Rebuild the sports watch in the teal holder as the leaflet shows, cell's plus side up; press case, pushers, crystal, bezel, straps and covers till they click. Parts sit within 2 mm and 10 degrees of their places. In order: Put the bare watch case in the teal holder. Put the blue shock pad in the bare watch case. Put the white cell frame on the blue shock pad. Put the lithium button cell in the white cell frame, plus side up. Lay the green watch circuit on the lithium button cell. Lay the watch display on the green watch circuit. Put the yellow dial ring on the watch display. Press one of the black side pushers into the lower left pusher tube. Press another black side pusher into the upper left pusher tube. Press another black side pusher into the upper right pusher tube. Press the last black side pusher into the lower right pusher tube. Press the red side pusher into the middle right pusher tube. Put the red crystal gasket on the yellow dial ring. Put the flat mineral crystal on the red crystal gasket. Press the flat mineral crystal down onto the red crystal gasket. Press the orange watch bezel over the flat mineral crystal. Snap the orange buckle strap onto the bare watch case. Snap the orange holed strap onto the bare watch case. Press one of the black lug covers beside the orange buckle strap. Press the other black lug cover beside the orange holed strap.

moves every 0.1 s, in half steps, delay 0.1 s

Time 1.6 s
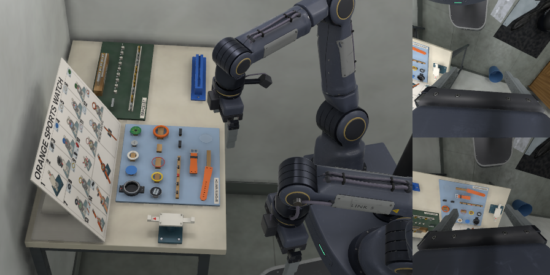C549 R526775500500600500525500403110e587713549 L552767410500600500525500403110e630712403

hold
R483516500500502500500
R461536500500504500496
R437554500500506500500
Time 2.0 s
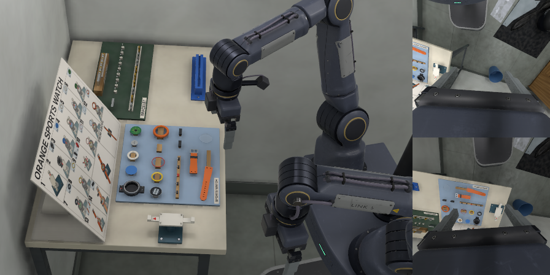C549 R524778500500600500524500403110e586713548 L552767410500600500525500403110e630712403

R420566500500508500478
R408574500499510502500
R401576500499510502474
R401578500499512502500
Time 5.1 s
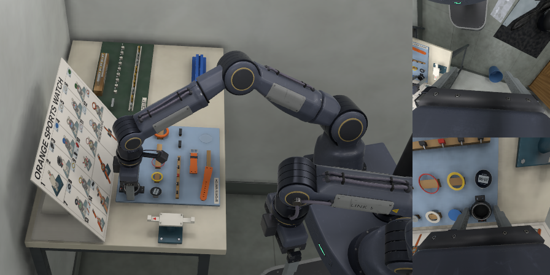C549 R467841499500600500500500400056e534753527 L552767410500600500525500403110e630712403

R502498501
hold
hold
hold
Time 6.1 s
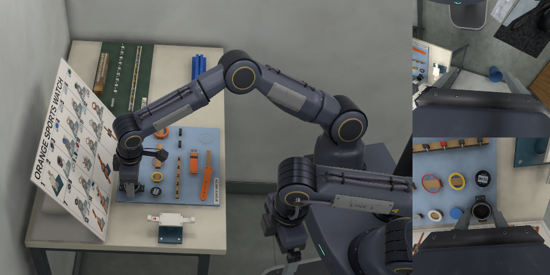C549 R467838499500600500499500400048e535751527 L552767410500600500525500403110e630712403

R551440448e528454490
R573450426e535452485
R581468418
R581484418500498500500
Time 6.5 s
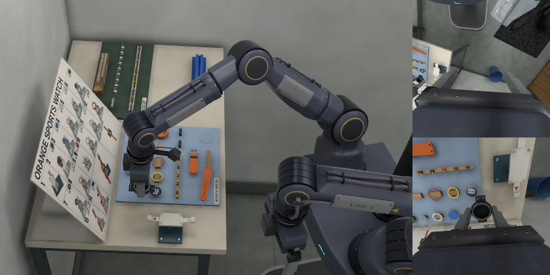C549 R477827488500600500499500400048e542741525 L552767410500600500525500403110e630712403

R571498425
R560508437
R541514458
R527516475
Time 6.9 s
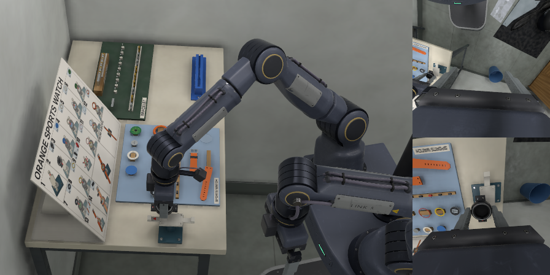C549 R492826472499600500500500400048e547735519 L552767409500600500525500403110e630712403

R513510492
R506504499
hold
hold
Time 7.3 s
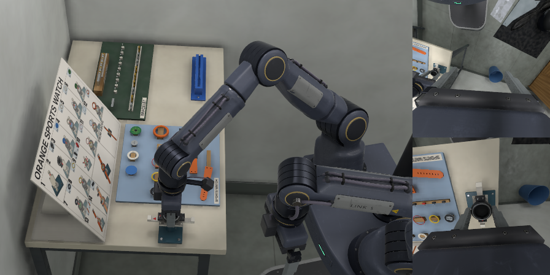C549 R496828469500600500500500400048e548735517 L552767410500600500525500403110e630712403

R501502503500502500500
R501506503
R501508503500502500500
R502508501
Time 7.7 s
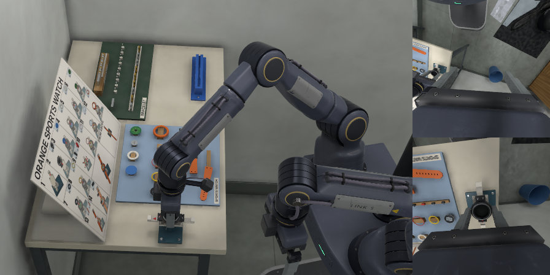C549 R496829469500600500499500400048e547736517 L552767409500600500525500403110e630712403

R502506501
R502506501
R502506501
R502508501
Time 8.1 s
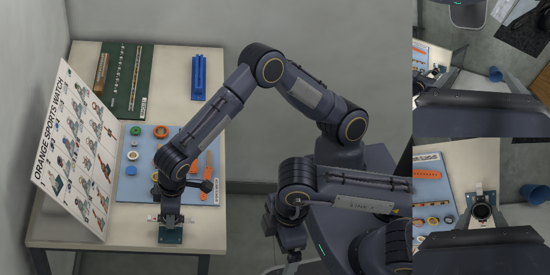C549 R496831469500600500499500400048e547736517 L552767410500600500525500403110e630712403

R502508501
hold
hold
R500502500
R500500500500500500514
R500498500500500500506
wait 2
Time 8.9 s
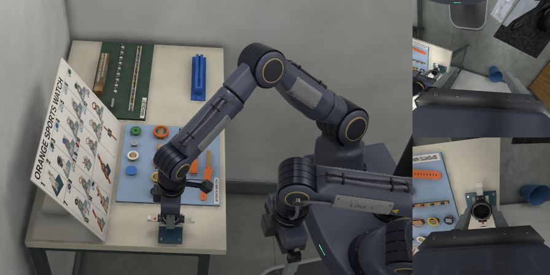C549 R496831469500600500499500400048e547736517 L552767409500600500525500403110e630712403

hold
hold
R503496502
R503482502
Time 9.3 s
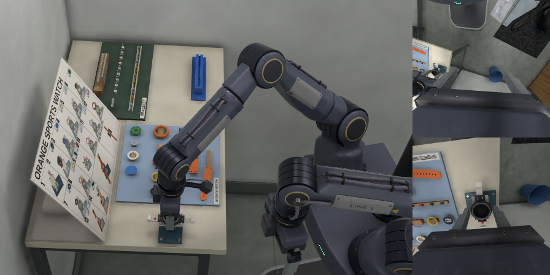C549 R496831469500600500499500400054e547736517 L552767409500600500525500403110e630712403

R499468504
R486464524
R469470552500500500495
R450480580
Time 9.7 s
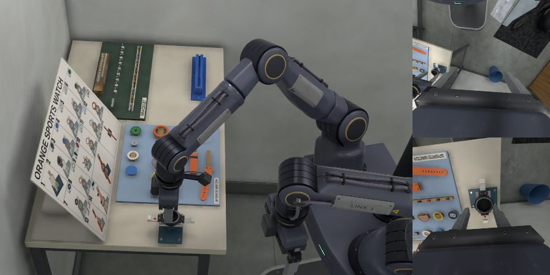C549 R493825472500600500499500400054e548734518 L552767409500600500525500403110e630712403

R439492596500500500488
R433502604
R436510604
R438520601
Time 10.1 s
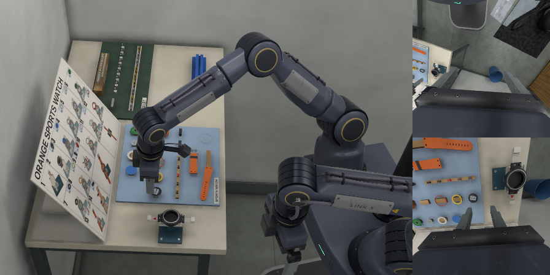C549 R480824493500600500499500400042e545737527 L552767410500600500525500403110e630712403

R441528593
R452536576
R466542557
R478540536
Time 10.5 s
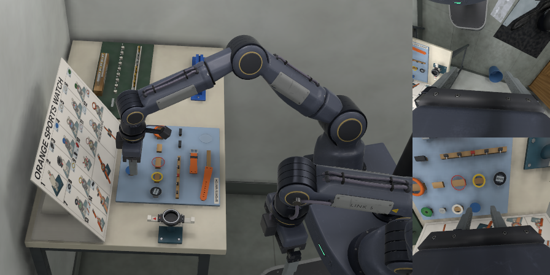C549 R468831511501600500499500400042e539745534 L552767410500600500525500403110e630712403

R490530515
R498518506
hold
hold
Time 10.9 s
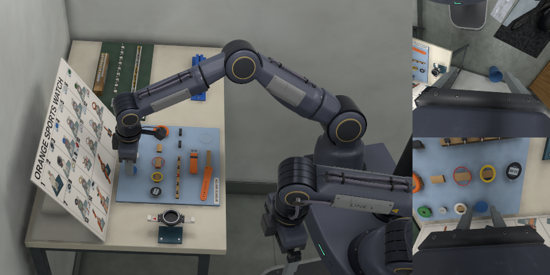C549 R465837515500600500499500400042e536750535 L552767410500600500525500403110e630712403

hold
R504508498500500500497e495508504
R504518498500500500496e492512504
R503518499
R501510498
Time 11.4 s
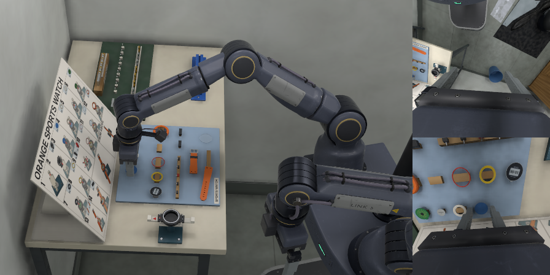C549 R466839515500600500499500400038e536751536 L552767410500600500525500403110e630712403

R503506499
hold
hold
R502498501500500500497
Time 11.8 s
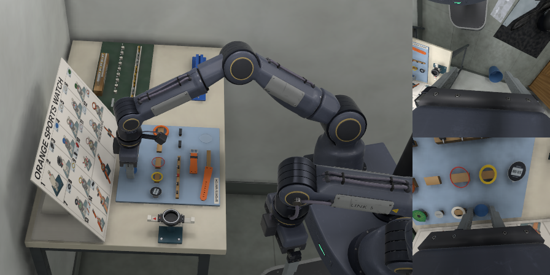C549 R466841515500600500499500400038e535752536 L552767410500600500525500403110e630712403

R502498501500500500496
hold
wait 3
R501498498500500500497
hold
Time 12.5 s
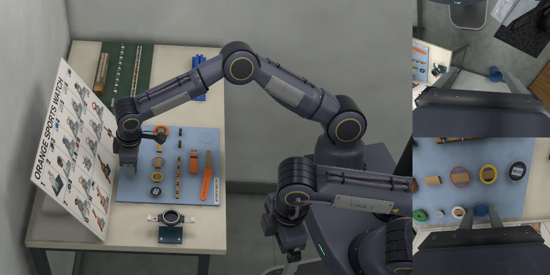C549 R466841515500600500499500400034e535752536 L552767410500600500525500403110e630712403

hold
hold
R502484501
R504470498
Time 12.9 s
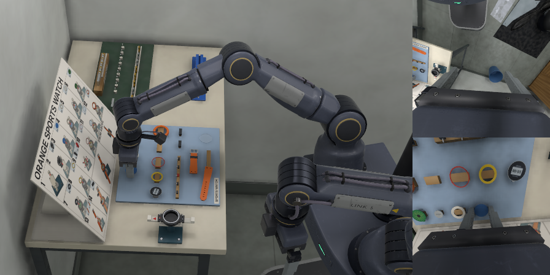C549 R466841515501600500499500400032e535752535 L552767410500600500525500403110e630712403

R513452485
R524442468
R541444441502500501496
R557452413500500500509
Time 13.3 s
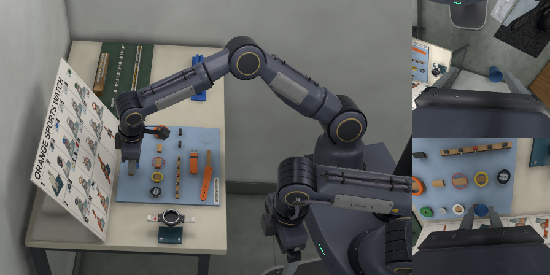C549 R469830510500600500499500400033e538747535 L552767410500600500525500403110e630712403

R567466400500500500500
R569478400
R570488398
R566496405
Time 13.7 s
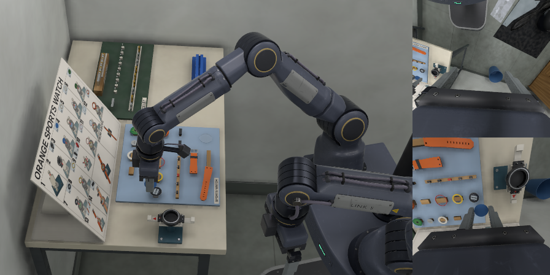C549 R483824488500600501499501400033e545737527 L552767410500600500525500403110e630712403

R557504418
R545508434
R532514454e498506482
R522516472
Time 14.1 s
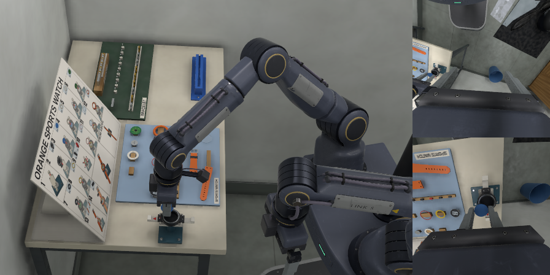C549 R494825471500600501499501400033e548734519 L552767409500600500525500403110e630712403

R511510488
hold
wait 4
R501500503
hold
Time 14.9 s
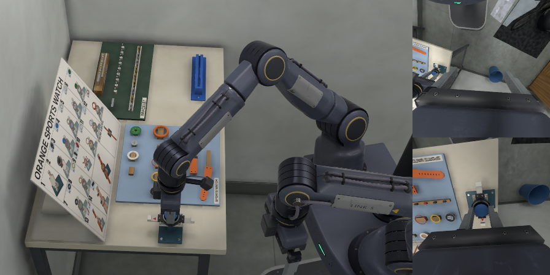C549 R496827469500600500499500400033e548735517 L552767409500600500525500403110e630712403

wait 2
R504500501
R504502501
R503502499
R502502501500500500514
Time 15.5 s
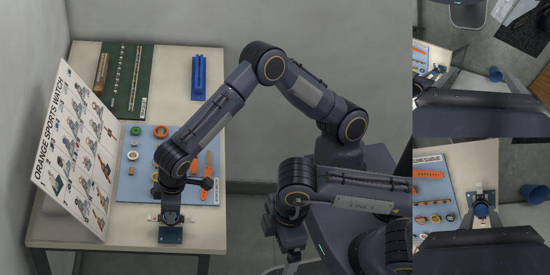C549 R496828469500600500499500400033e547735517 L552767409500600500525500403110e630712403

R502500501500500500505
hold
hold
R502498501500500500497
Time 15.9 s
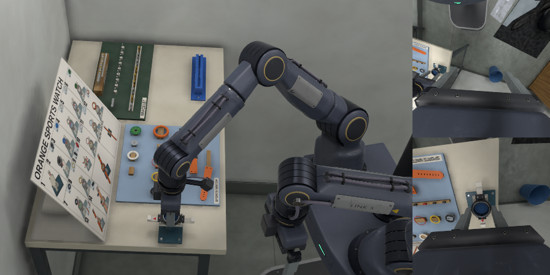C549 R496828469500600500499500400043e547735517 L552767409500600500525500403110e630712403

hold
hold
R502500501500500500497
R502500501500500500497
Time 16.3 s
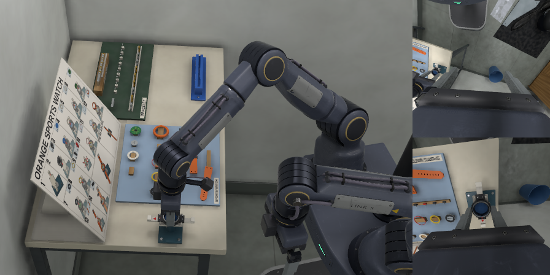C549 R496828469500600500499500400044e547735517 L552767409500600500525500403110e630712403

hold
hold
R502498501500500500497
hold
hold
